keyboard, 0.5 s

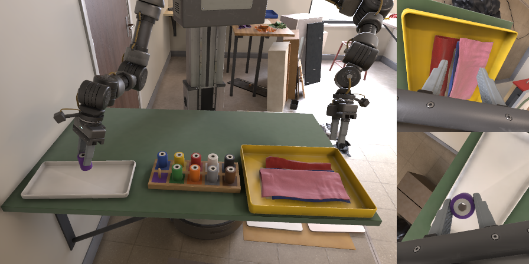R -349 533 642, -27 93 -26, -70 0 71, 34. L 493 526 759, -8 90 -44, -4 -44 -90, 50. Base. Camera 664, 1 55 83, 100 -1 0

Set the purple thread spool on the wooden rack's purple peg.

R> d104 w14 q16 x2
